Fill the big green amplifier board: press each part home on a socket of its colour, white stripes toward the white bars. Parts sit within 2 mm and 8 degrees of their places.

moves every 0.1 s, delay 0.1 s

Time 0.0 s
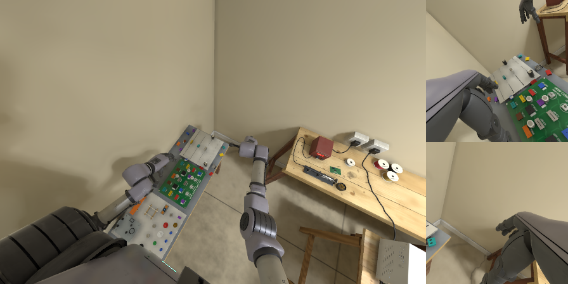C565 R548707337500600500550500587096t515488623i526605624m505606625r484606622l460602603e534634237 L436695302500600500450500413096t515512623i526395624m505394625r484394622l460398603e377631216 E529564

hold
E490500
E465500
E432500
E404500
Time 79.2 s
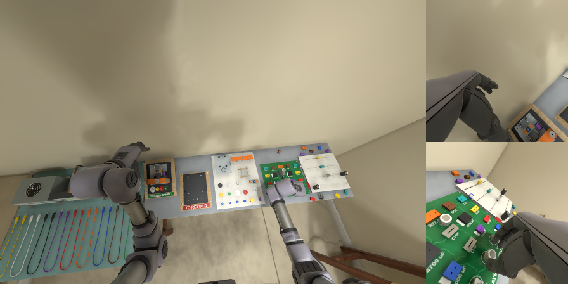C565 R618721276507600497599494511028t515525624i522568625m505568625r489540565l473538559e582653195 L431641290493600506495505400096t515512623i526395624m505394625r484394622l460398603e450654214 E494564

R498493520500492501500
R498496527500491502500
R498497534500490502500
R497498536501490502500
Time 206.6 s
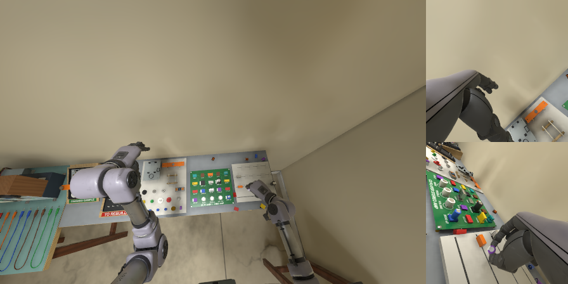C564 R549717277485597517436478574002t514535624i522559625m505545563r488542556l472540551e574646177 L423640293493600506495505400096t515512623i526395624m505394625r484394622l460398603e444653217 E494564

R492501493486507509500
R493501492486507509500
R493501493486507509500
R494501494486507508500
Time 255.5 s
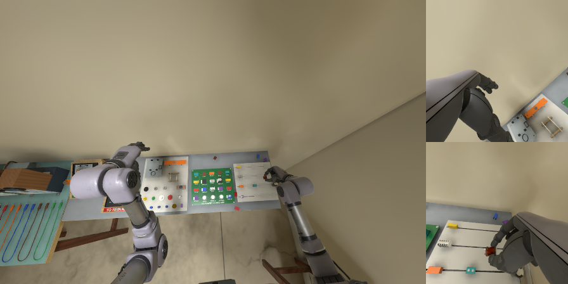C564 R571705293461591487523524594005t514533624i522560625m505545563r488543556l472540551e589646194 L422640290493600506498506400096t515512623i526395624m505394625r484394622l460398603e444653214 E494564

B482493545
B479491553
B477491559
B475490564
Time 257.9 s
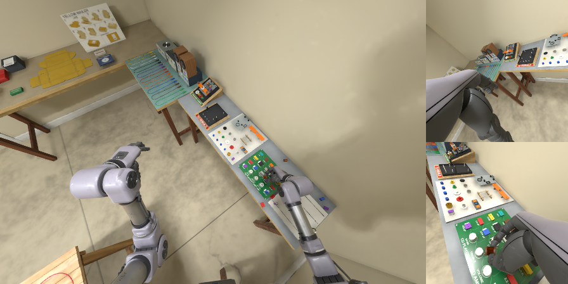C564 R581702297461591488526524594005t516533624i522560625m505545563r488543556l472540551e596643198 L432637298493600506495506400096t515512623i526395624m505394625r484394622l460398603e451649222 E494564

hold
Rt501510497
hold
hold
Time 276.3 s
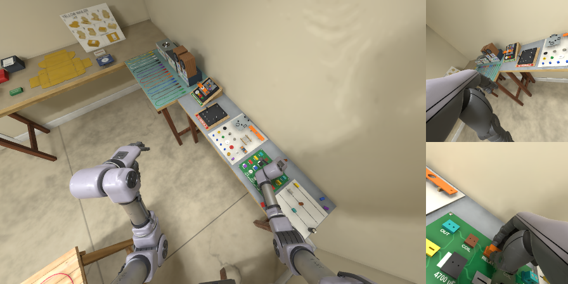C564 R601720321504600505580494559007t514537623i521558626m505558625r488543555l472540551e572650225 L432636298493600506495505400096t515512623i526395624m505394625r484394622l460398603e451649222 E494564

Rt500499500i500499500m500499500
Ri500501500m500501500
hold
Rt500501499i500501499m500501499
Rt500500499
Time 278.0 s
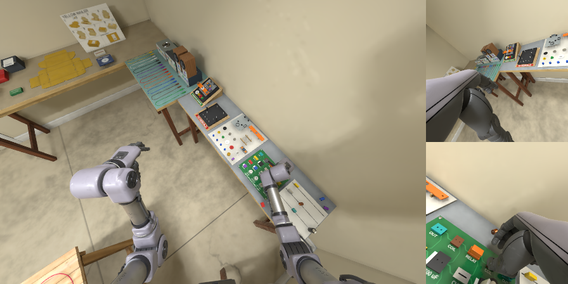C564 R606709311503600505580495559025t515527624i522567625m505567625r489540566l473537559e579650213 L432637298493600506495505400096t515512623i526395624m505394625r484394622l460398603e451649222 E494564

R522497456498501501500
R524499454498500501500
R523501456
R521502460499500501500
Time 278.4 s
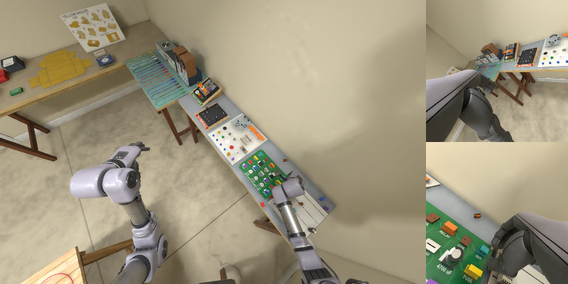C564 R616709291502600502581498559025t515527624i522567625m505567625r489540566l473537559e592644195 L432637298493600506495505400096t515512623i526395624m505394625r484394622l460398603e451649222 E494564

R517505467499501501500
R513507474499501501500
R508510482499500501500
R505512491
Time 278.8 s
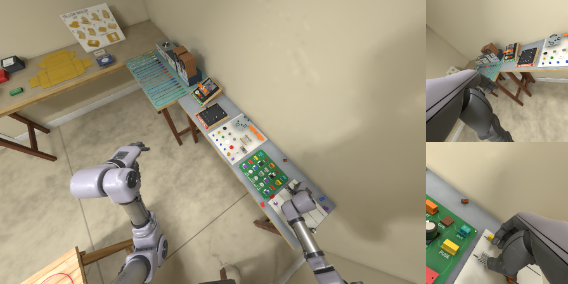C564 R621711280500600501581499559025t515527624i522567625m505567625r489540566l473537559e599638187 L432637298493600506495505400096t515512623i526395624m505394625r484394622l460398603e451649222 E494564

R502510497499500500500
hold
R500501500
hold
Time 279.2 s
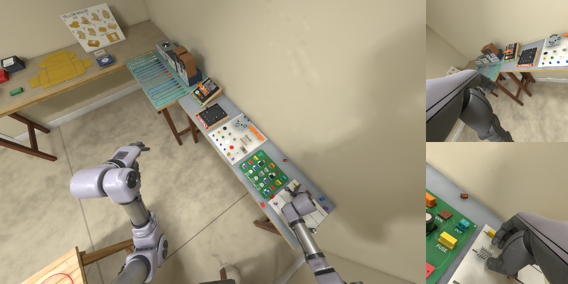C564 R622714278500600500581500559025t515527624i522567625m505567625r489540566l473537559e599638186 L432637298493600506495505400096t515512623i526395624m505394625r484394622l460398603e451649222 E494564

hold
R497501503500501500500
R495502506
R496507505501501500500
R499513502
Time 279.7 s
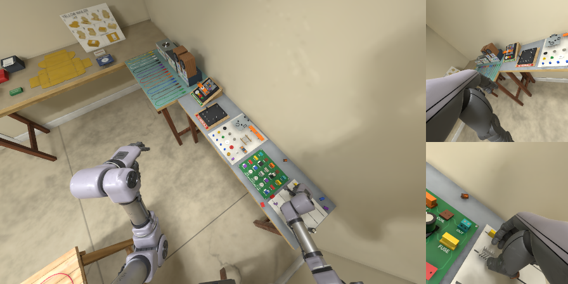C564 R621715280500600500581500558025t515527624i522567625m505567625r489540566l473537559e598639188 L432637298493600506495505400096t515512623i526395624m505394625r484394622l460398603e452649222 E494564

R499514500
R500511500
R500506500
hold
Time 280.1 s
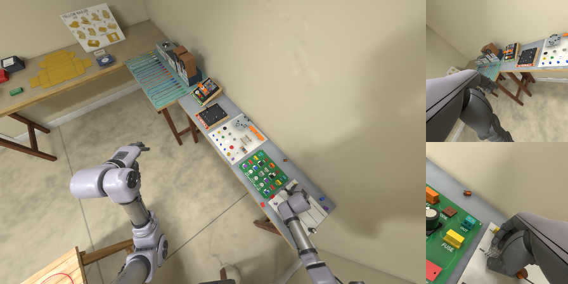C564 R621720280500600501582500557025t515527624i522567625m505567625r489540566l473537559e595641189 L432637298493600506495505400096t515512623i526395624m505394625r484394622l460398603e452649222 E494564

hold
hold
Rt500503500i500496500m500497500
Rt500504500i500495500m500496500
Rt500504500i500495500m500496500
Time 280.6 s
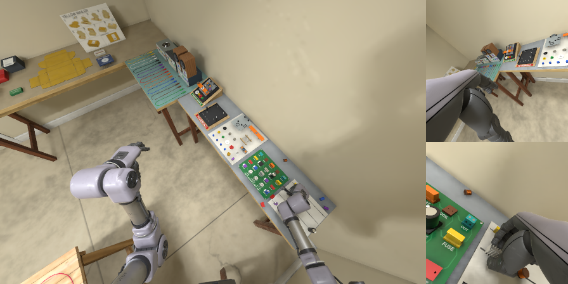C564 R621721280500600501582500557021t515529624i522565625m505565625r489540566l473537559e594642190 L432637298493600506495505400096t515512623i526395624m505394625r484394622l460398603e451649222 E494564

Rt500504500i499495500m500496500
Rt500503500i499495500m500496500
Rt500503500i499494500m500496500
Rt500499500i500499499m500496500
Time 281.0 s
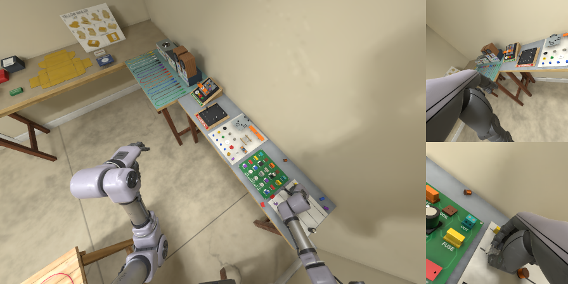C564 R621720280500600501582500557012t515532624i521559626m505560625r489540566l473537559e594641190 L432637298493600506495505400096t515512623i526395624m505394625r484394622l460398603e451649222 E494564

Rt500501500i500498499m500500501
Rt501508498i500495499m500498499
Rt501515495i499492498m500496497r500500497l500500498
Rt502518494i499490497m500493496
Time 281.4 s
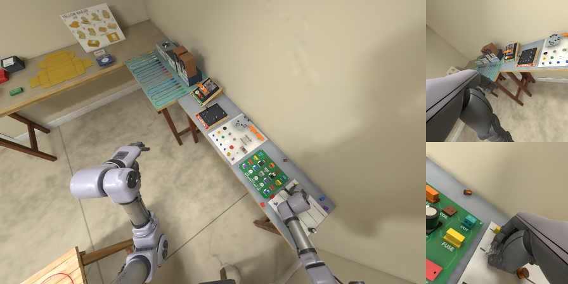C564 R621720280500600501582500557010t515533624i521558626m505559625r489540565l473537559e595641190 L432637298493600506495505400096t515512623i526395624m505394625r484394622l460398603e451649222 E494564

Ri499490496r500500497l500500497
R500496500i499489496m500492497r500500497
R500489500l500500498
R500481501m500493497r500500497l500500498
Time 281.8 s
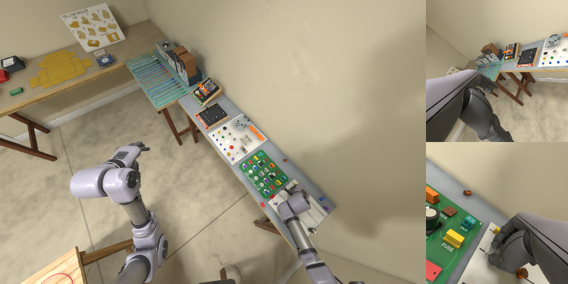C564 R621719280500600501582500557009t515534624i521557626m505558625r489540561l473537556e595641189 L432637298493600506495505400096t515512623i526395624m505394625r484394622l460398603e451649222 E494564

R499475502
R495473506r500501497l500501498
R489476511500500499500
R483482519501499498500
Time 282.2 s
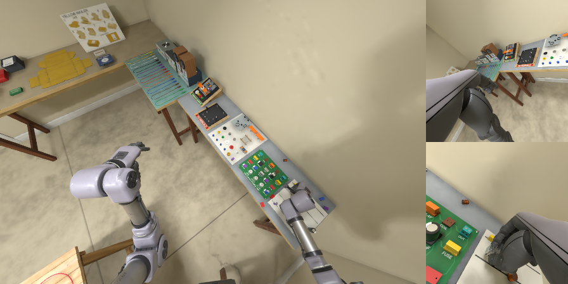C564 R619709282500600501582499557009t515534624i521557626m505558625r488541558l473538553e598639187 L432637298493600506495505400096t515512623i526395624m505394625r484394622l460398603e451649222 E494564

R476487527r500501499l500501498
R470492534501499498500
R467496538501499498500
R466500538501499498500r500501499l500501499
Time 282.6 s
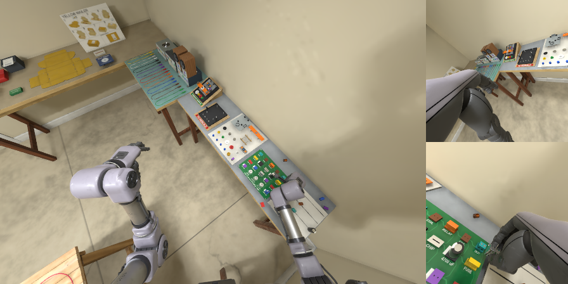C564 R608704295503600503581496559009t515534624i521557626m505558625r488542557l472539551e587646195 L432637298493600506495505400096t515512623i526395624m505394625r484394622l460398603e452649222 E494564

R468502536502499498500
R471506532502499498500
R477510525
R484515518501499499500
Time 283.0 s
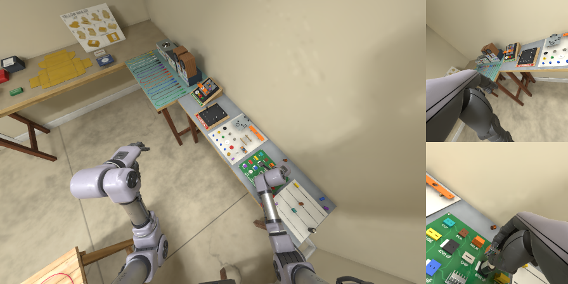C564 R593706311506600504580492560009t515534624i521557626m505558625r488543556l472540551e567651212 L432637298493600506495506400096t515512623i526395624m505394625r484394622l460398603e452649222 E494564

R491520510
R496521504
R499518501501500500500
R500512500
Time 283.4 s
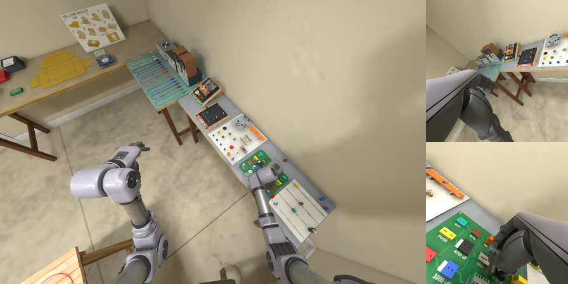C564 R591714314507600505579491560009t515534624i521557626m505558625r488543556l472540551e565651216 L432637298493600506495505400096t515512623i526395624m505394625r484394622l460398603e452649222 E494564

hold
hold
hold
R502502499501503503500t504529487i499483493m500487493r500500501l500500501
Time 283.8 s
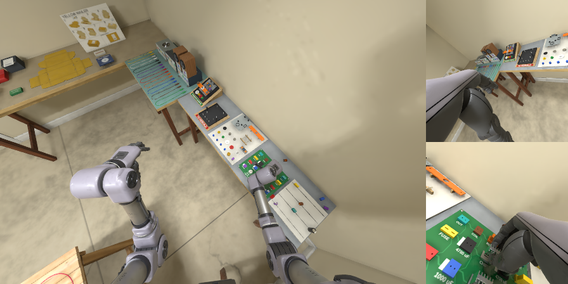C564 R591716314507600506579491560009t515534624i521557626m505558625r488543556l472540551e565651216 L432637298493600506495505400096t515512623i526395624m505394625r484394622l460398603e451649222 E494564

R503504499501505506500t507544474i498474487m500479488
R502503499501503505500t508549467i498471484m500476485
Ri498470484
R500500500m500475484r500500499l500500499
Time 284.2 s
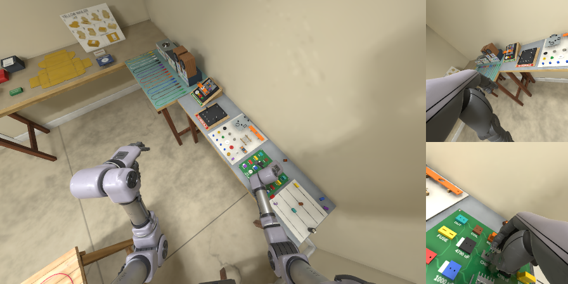C564 R591717313501600507582495556007t514536623i521557626m505558625r488543557l472540552e566651216 L432637298493600506495505400096t515512623i526395624m505394625r484394622l460398603e451649222 E494564

Rt511548467
hold
R500499500
R500499501
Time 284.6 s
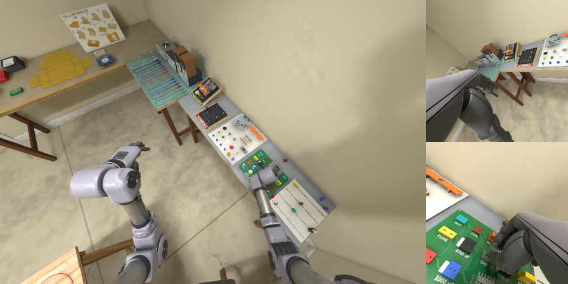C564 R591717314501600507582495556007t513536623i521556626m505558625r488543556l472540551e566651216 L432637298493600506495505400096t515512623i526395624m505394625r484394622l460398603e451649222 E494564

R500501501
R500503500
R500503499
R500504499
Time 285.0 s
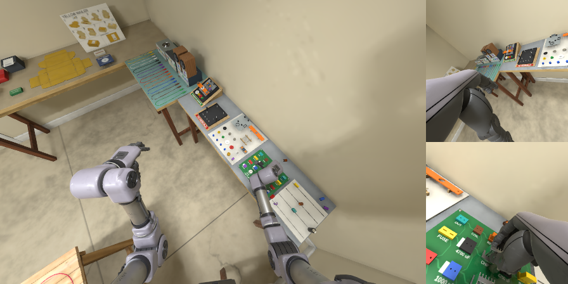C564 R591717314501600507582495556007t513536623i521556626m505558625r488543556l472540551e566651217 L432637298493600506495505400096t515512623i526395624m505394625r484394622l460398603e451649222 E494564

R500506499
R499508498
hold
hold
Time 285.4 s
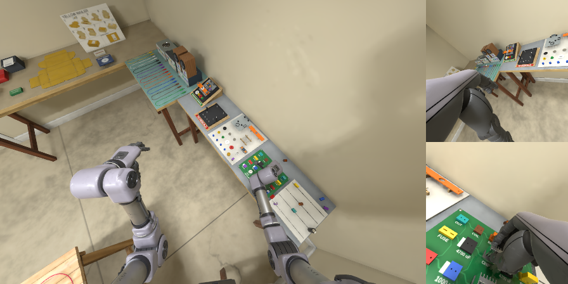C564 R591718314501600507582495556007t513536623i521556626m505558625r488543556l472540551e566651217 L432637298493600506495506400096t515512623i526395624m505394625r484394622l460398603e451649222 E494564

R499509496
R499511496
R499512495
R499514494
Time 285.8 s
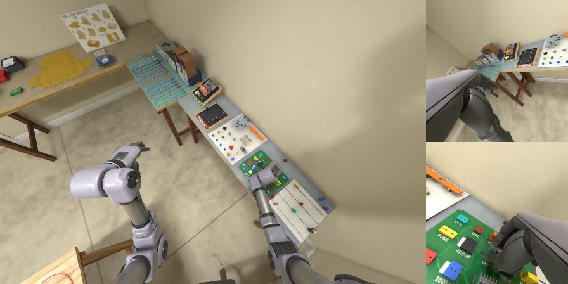C564 R591718314501600508582494556007t514536623i521557626m505558624r488543556l472540551e566651217 L432637298493600506495506400096t515512623i526395624m505394625r484394622l460398603e451649222 E494564

R499515494
R498515493
R498515493
hold
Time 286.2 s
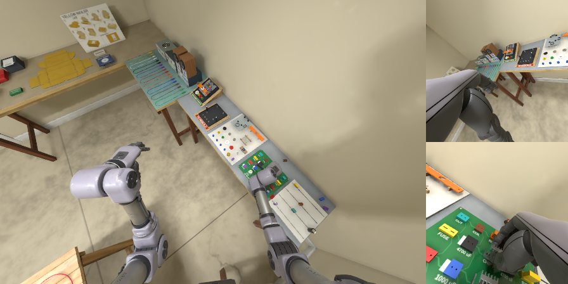C564 R591720314502600508582494556007t514536623i521557626m505558624r488543556l472540551e566651217 L432637298493600506495506400096t515512623i526395624m505394625r484394622l460398603e451649222 E494564

hold
R499510495
R499507496
R499504498
R500502499
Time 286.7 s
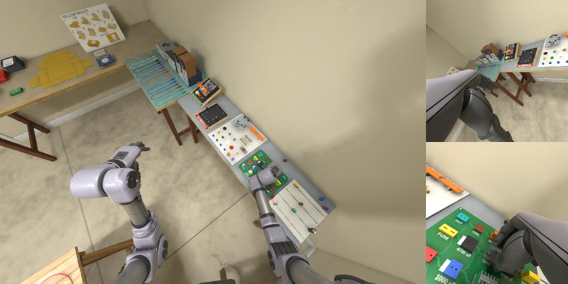C564 R591719314501600508582495556007t514536623i521557626m505558624r488543556l472540551e566651217 L432637298493600506495506400096t515512623i526395624m505394625r484394622l460398603e451649222 E494564

R500499500
R500497500
R500497501
hold
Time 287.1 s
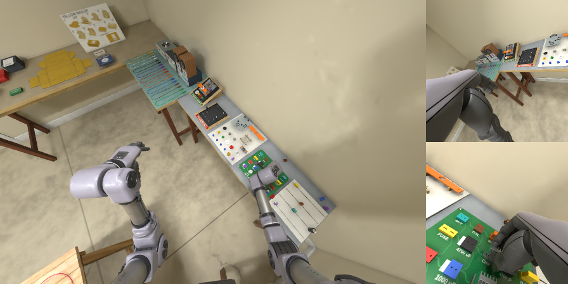C564 R591718314501600507583495556007t514536623i521557626m505558625r488543556l472540551e566651217 L432637298493600506495505400096t515512623i526395624m505394625r484394622l460398603e451649222 E494564

hold
Rt504528487i499484493m500486493
Rt500501500i500499500m500499500
Rt500499500i500501500m500501500
hold
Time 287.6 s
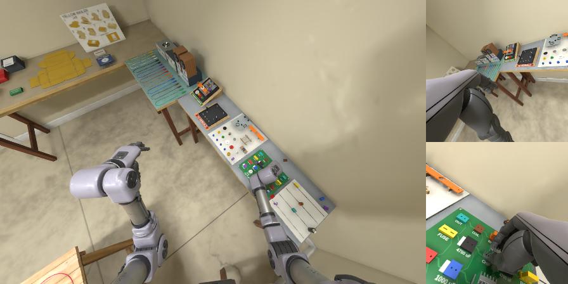C564 R591718314501600507582495556010t514534624i521558626m505559625r488543556l472540551e566651217 L432637298493600506495505400096t515512623i526395624m505394625r484394622l460398603e451649222 E494564

Rt501501499i500501499m500500499
Rt501501499m500501499
Rt501497500i500505500m500505500
Rt501495500i501507500m500507500r500498505l500499504
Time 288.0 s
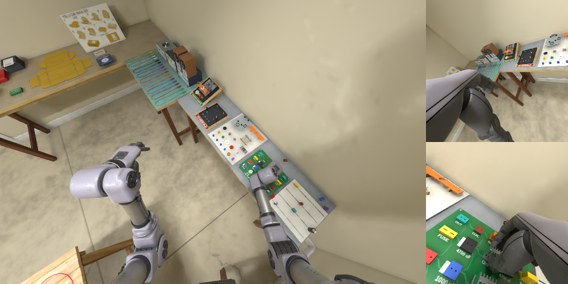C564 R591718314501600507582495556013t514532623i522560625m505561624r488543556l472540551e566651217 L432637298493600506495505400096t515512623i526395624m505394625r484394622l460398603e451649222 E494564

Ri500505500m500505501r500499505l500499505
Rt500498501m500501501r500499505l500499505
R501497499t500500501r500499505l500499504
R501489499r500499505l500499504
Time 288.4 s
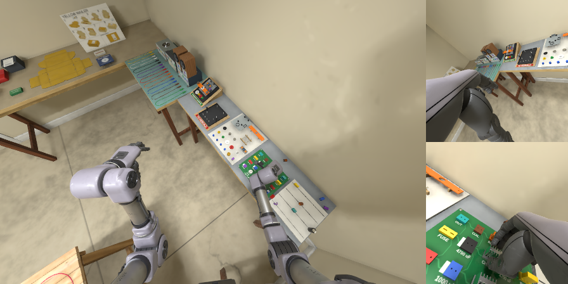C564 R591717314501600507582495556023t515528624i522565626m505566626r489541562l473538557e566651217 L432637298493600506495505400096t515512623i526395624m505394625r484394622l460398603e451649222 E494564

R503484499t500501500
R507482497499500500500
R515485493
R524489488499500500500
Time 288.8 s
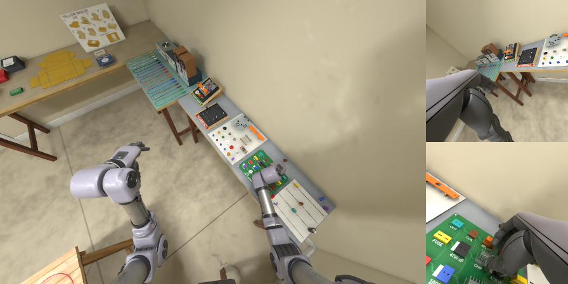C564 R594711313501600506582496556022t515528624i522565626m505565626r489540566l473538559e568651215 L432637298493600506495505400096t515512623i526395624m505394625r484394622l460398603e451649222 E494564

R533493483498500500500
R541495479498499500500
R546497477498499500500
R547499476
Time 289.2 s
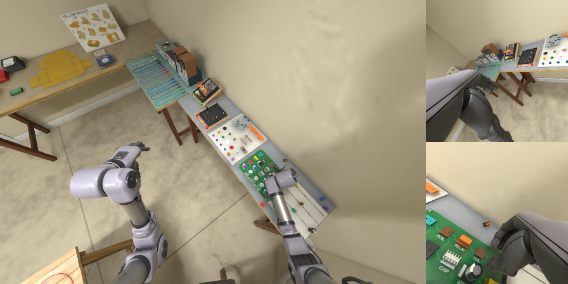C564 R609708305501600504582497557022t515528624i522565626m505565626r489540566l473538559e581649208 L432637298493600506495505400096t515512623i526395624m505394625r484394622l460398603e451649222 E494564

R545501478498500500500
R541502480
R536504483498499500500
R527507486
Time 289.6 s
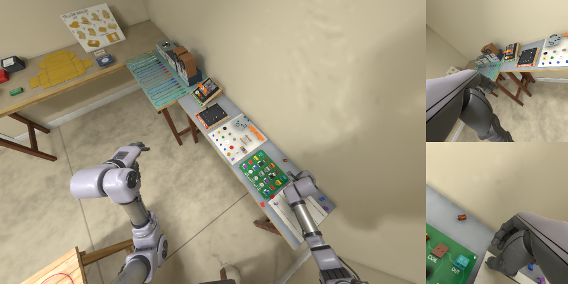C564 R629709295501600501582499558022t515528624i522565626m505565626r489540566l473538559e601641201 L432637298493600506495505400096t515512623i526395624m505394625r484394622l460398603e451649222 E494564

R518509491499500500500
R509512495
R503510498
R500505499
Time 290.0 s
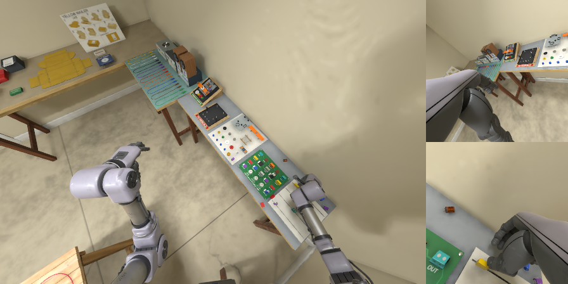C564 R636713292500600500581500558022t515528624i522565626m505565626r489540566l473538559e607638200 L432637298493600506495505400096t515512623i526395624m505394625r484394622l460398603e451649222 E494564

hold
hold
R496499498t500501500i500499500m500499500
R493499495
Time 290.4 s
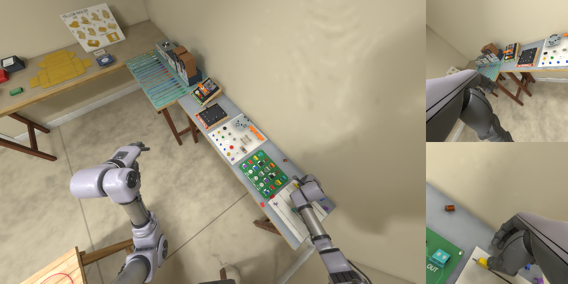C564 R635713291500600500581500558022t515529624i522565626m505565626r489540566l473538559e606638199 L432637298493600506495505400096t515512623i526395624m505394625r484394622l460398603e451649222 E494564

R493504494
R495509496501499500500
R498514498
R500518499
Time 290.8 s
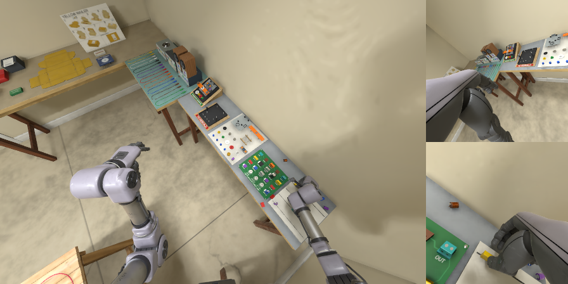C564 R633717289500600501581499559020t515529624i522564625m505564626r489540566l473538559e603640198 L432637298493600506495505400096t515512623i526395624m505394625r484394622l460398603e452649222 E494564

R499516501
R499512500
R500506499
hold
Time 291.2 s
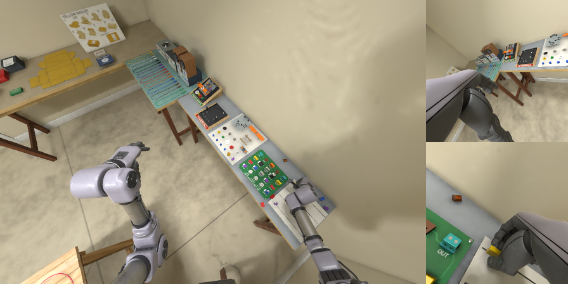C564 R633722289500600501581499559020t515529624i522564625m505564626r489540566l473538559e601641200 L432637298493600506495505400096t515512623i526395624m505394625r484394622l460398603e452649222 E494564

hold
Rt500503500i500496500m500496500
Rt500505500i499494500m500494500
Rt500505500i499494500m500494500
Rt500505500i499494500m500494500
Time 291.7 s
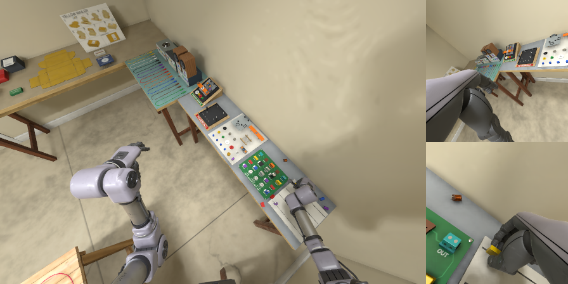C564 R633722289500600501581499559014t515532624i522561626m505561626r489540566l473538559e600642200 L432637298493600506495505400096t515512623i526395624m505394625r484394622l460398603e452649222 E494564

Rt500504500i499494500m500494500
Ri499493499m500494499
R500501500t501505498i500497498m500497498
Rt501512496i500496498m500496497r500500498l500500498
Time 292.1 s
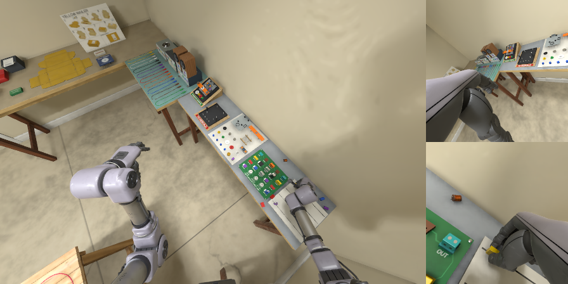C564 R633722289501600501581499559006t515534625i521555626m505555626r489540566l473538559e600641200 L432637298493600506495505400096t515512623i526395624m505394625r484394622l460398603e451649222 E494564

Rt502519493i499493497m500494496r500500497
Rm500492496r500500497l500500497
R500496500i499490496m500491496r500500497
R500489500r500500497l500500498
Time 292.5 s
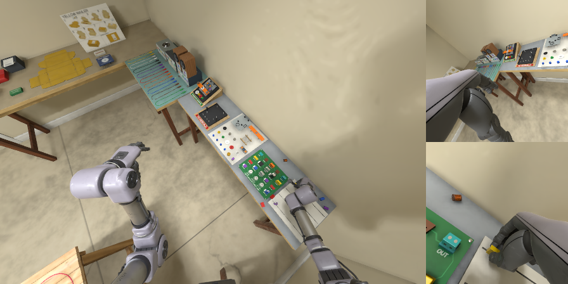C564 R633722289500600501581499559004t515537624i521556626m505556625r489540563l473538557e600642200 L432637298493600506495505400096t515512623i526395624m505394625r484394622l460398603e451649222 E494564

R499484501r500500497l500500498
R496481503r500501497l500500498
R490481508500500499500
R484485514r500501498l500501498
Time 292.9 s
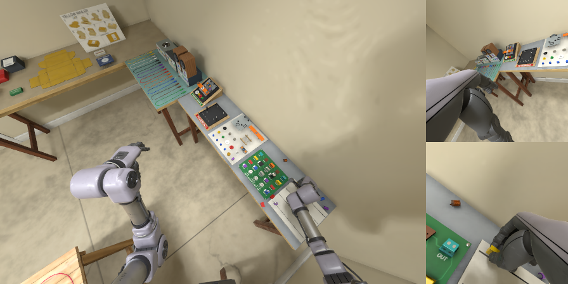C564 R632716290500600501581499559004t515537624i521555625m505555625r488541559l473538554e603640198 L432637298493600506495505400096t515512623i526395624m505394625r484394622l460398603e451649222 E494564

R475490520
R469493525501500499500r500501498l500501498
R464495528501499499500
R461497530501499499500
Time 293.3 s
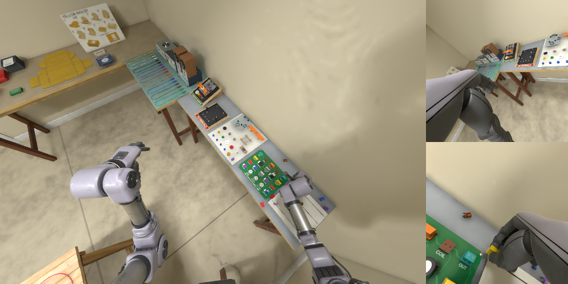C564 R620711300502600502581497559004t515537624i521555625m505555625r488542556l473539552e591646205 L432637298493600506495505400096t515512623i526395624m505394625r484394622l460398603e452649222 E494564

R460498532l500501499
R460499532
R460499532501499499500
R459500532
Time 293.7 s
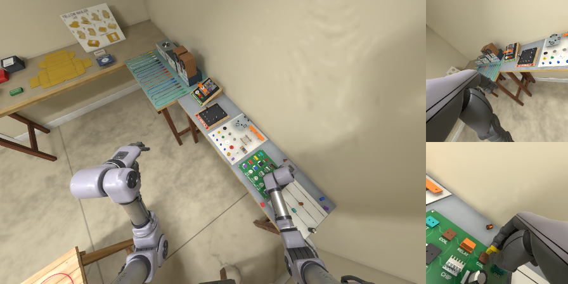C564 R602710314503600503580496559004t515537624i521555625m505555625r488542556l472540551e573651218 L432637298493600506495505400096t515512623i526395624m505394625r484394622l460398603e452649222 E494564

R461502530501499499500
R463502530
R466503527
R471504523501500499500
